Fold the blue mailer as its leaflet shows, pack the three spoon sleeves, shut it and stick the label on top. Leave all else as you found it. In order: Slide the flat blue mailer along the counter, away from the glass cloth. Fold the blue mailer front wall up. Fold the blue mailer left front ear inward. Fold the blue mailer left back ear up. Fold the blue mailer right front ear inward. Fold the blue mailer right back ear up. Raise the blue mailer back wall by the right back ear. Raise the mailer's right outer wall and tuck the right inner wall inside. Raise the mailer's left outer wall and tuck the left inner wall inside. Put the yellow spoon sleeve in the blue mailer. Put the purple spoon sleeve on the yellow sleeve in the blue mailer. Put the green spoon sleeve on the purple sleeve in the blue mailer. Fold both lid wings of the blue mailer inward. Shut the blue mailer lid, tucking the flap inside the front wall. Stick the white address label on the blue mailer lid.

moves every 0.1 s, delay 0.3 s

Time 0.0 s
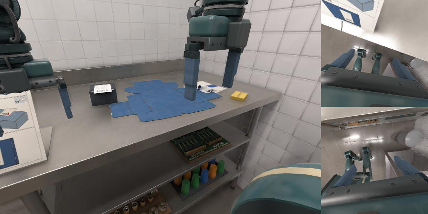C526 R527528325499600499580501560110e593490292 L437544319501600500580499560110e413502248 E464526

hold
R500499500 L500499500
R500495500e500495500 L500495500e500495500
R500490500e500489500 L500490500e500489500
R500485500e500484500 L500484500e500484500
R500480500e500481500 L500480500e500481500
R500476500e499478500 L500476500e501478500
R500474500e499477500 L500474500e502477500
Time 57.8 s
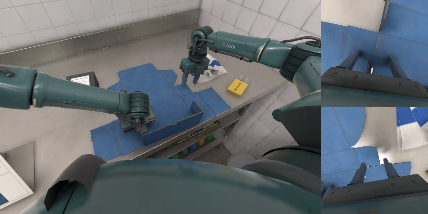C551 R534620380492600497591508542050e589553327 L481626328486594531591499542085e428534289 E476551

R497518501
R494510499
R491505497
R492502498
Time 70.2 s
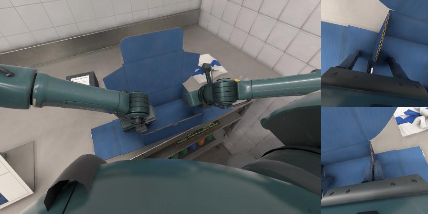C551 R530614354473576560591500541003e614548306 L481625329487594531592499539085e428534289 E476551

R501510500
R501511498
R501512498
R501511498
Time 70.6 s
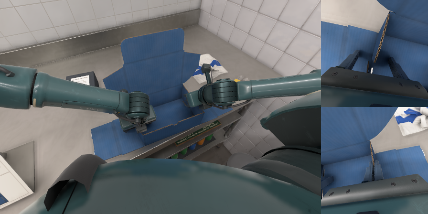C551 R530614353473576560591500541003e614548306 L481625329487594531592499540085e428534289 E476551

hold
hold
R500509500 L498508501500499501485
L500505501500500501460
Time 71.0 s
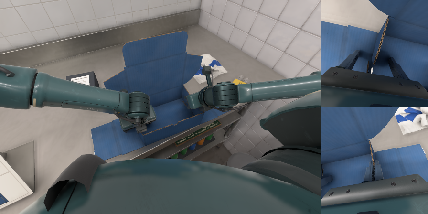C551 R530615352473575560591500541003e615548306 L481625329487594531592499540085e428534289 E476551

L500504501500500501460
L499504500500500501460
L498504500500500501460
L499504500500500501460
L499504500500499501460
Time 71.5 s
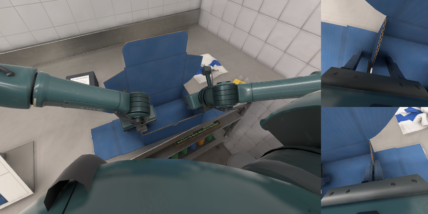C551 R530615352473576559591500541003e615548306 L482625328487594531592499539067e429534289 E476551

L499504500500499500461
hold
L498504499
hold
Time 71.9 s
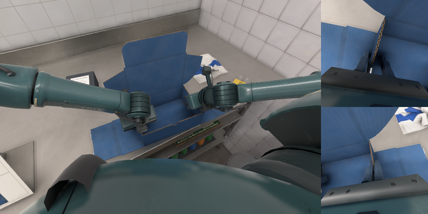C551 R530615352473576559591500542003e615548306 L482625329487594531592500540026e429534289 E476551

hold
hold
L501505501
L501506501
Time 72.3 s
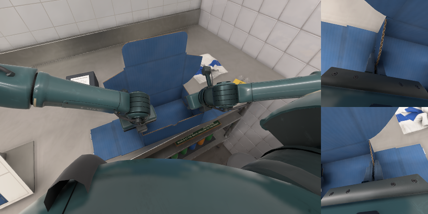C551 R530615352473576559591500541003e615548306 L481625328487594531592499540003e428534289 E476551

L501508501
hold
L501509501
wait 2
R500505501499500500513
R500502501499500500529
R501496501498500499500
R502490502497500498525
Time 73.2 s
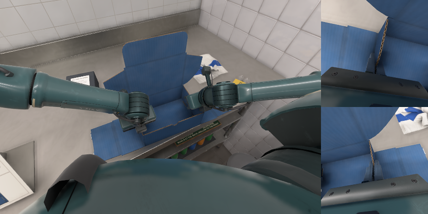C551 R530616352473576559591500541003e615548306 L481625328487594531592499540002e428534289 E476551

R502485502492501497500
R502485502487501494511 L501509501500500501500
R502486502483500493500
R502488502481500492500
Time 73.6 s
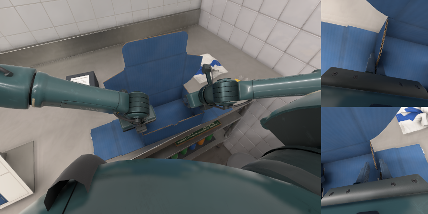C551 R530613352474578557591500541039e615546306 L481625328487594531592499540002e428534289 E476551

R503489501481501493500
R505489501481501493505
R510490502481501493500e490496512
R515491505481500495500e492494509
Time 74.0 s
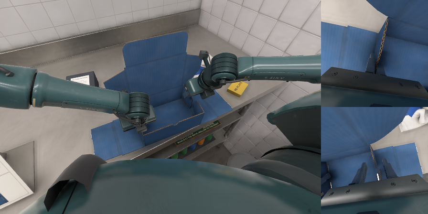C551 R531606353484591537591500541045e611545311 L481625328487594531592499540002e428534289 E476551

R529496508482499498500
R542502511484499501500
R549510514488500503500
R548518515491500503505
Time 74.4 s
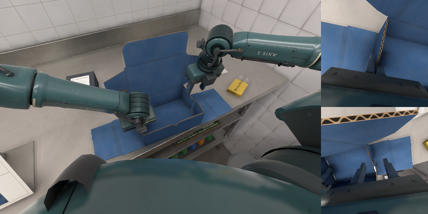C551 R536602354492599512592503540050e609543313 L481625328487594531592499540002e429534289 E476551

R542528516495500502500
R535535515498500500506
R528534513
R522527510
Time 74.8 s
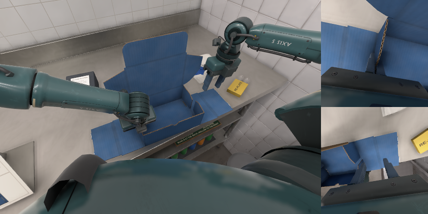C551 R553606359489599497591511539052e613542308 L481625328487594531592499540002e428534289 E476551

R513516506
hold
hold
hold
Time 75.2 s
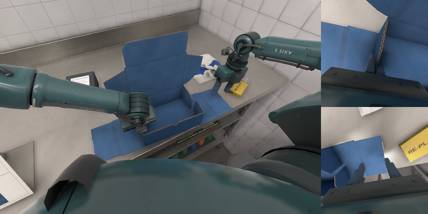C551 R566618364489599495591512539058e614544307 L481625328487594531592499540002e428534289 E476551

hold
R499510502500500501500 L500509501501500499500
R498518503499500502500 L501509501501500498500
R498520502499500502500
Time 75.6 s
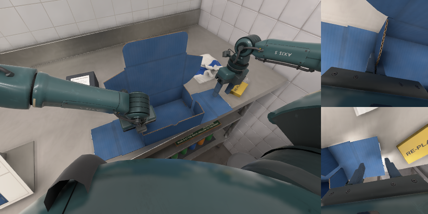C551 R567620364489599495591512539058e614544307 L481625328487594531592499540002e428534289 E476551

R498516501
R495509499500500501500
R491504498
R492502498
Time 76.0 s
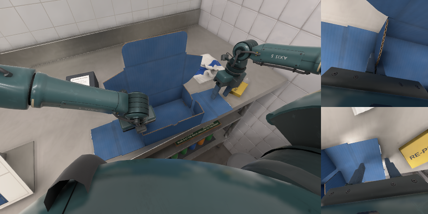C551 R566626364487599495591514539058e613546308 L481625328488594531592498540002e428534289 E476551

hold
hold
R496492499
R495482498
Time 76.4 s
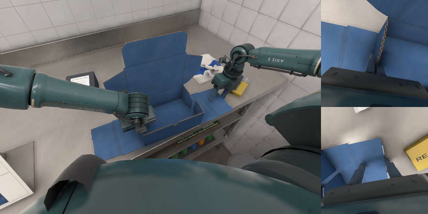C551 R565627364487599495591514539058e613547309 L481625328488594531592498540002e428534289 E476551

R491472497499500502500 L501509501500500500500
R487465495498500503500 L501509501500500501500
R482461494498500504500 L501509501500500501500
R479459492498500504492
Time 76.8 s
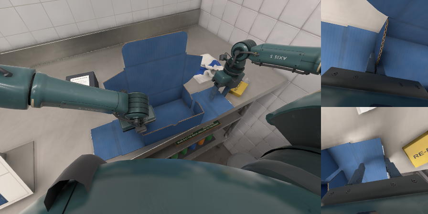C551 R564621363487599495591514539058e614545308 L481625328488594531592499540002e428534289 E476551

R476460490498499505500
R473462489497499505500
R469465488497500506500
R465468487497500507500e496493507
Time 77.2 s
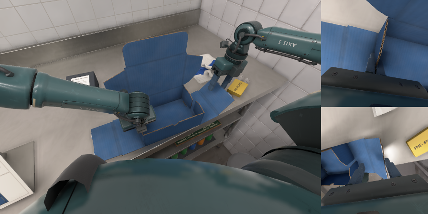C551 R556604360482598493590519539050e615542307 L481625328487594531592499540002e428534289 E476551

R461475484497500506500e492495510
R457480483498500505500
R455487482498500505500
R459490484498500505495
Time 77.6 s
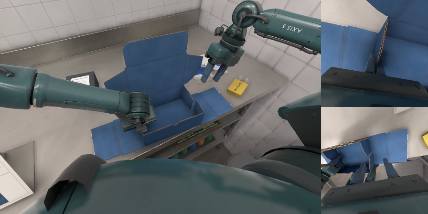C551 R544592355475596490588527538050e613541309 L481625328487594531592499540002e428534289 E476551

R483487494498500503500
R510483505499501501493
R529489512498506500500
R534501513496511499497
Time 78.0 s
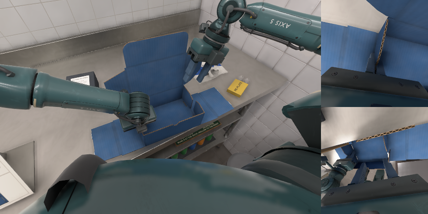C551 R527585347469594487586534537045e608541315 L482625328487594531592499540002e429534289 E476551

R535508513495513498500
R535509512495514498496
R536509512495514498500
R536510513495513498487
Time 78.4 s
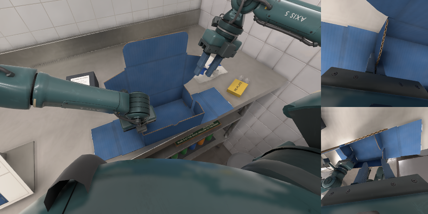C551 R540583352468594487591534524039e613540309 L481625328487594531592499540002e428534289 E476551

R538514516497509499500
R540520520499504499484
R540527521
R537533520500499500487
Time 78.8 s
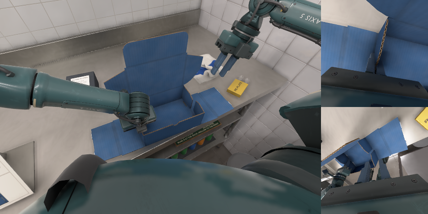C551 R553586356468594486594533507022e616539305 L481625328487594531592499540002e428534289 E476551

R531539517
R525540514500500500500
R514527508
R506511504
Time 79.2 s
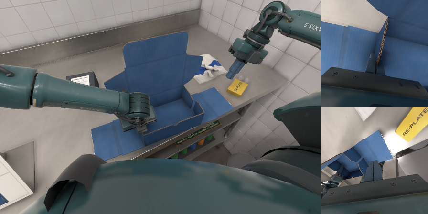C551 R570600365468594486594533506000e617540304 L481625328487594531592499540002e428534289 E476551

R500502502
hold
hold
hold
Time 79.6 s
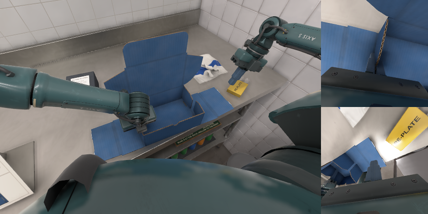C551 R574607367468594487594533506000e616542304 L481625328487594531592499540002e428534289 E476551

R497510501502496498512
R495520500504491495525
R493527499505489494500
R493527499505489494527
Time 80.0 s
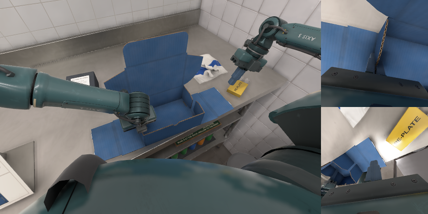C551 R574608367469594487595532508002e616542305 L481625328487594531592499540002e428534289 E476551

R493527499505489494500
R493527499505489494521
R494525500505489495500e495504506
R493523500505490495500e495502506
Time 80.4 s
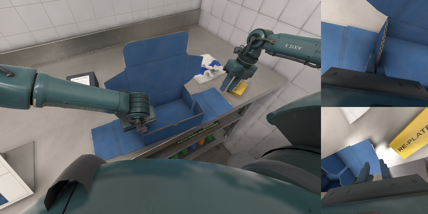C551 R571617366478597490594524523033e615544306 L481625328487594531592499540002e428534289 E476551

R490512498504494497500
R488499496
R488480496500500500500
R488465496
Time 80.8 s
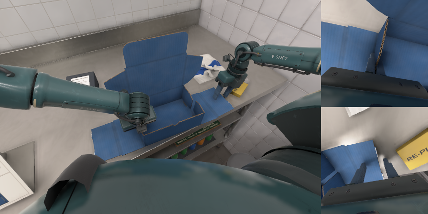C551 R567627365487599495591514539050e613546309 L481626328487594531592499540002e428534289 E476551

R484458494500500498500
R481458492501500497500
R477461491501500496500
R473463490501500496500
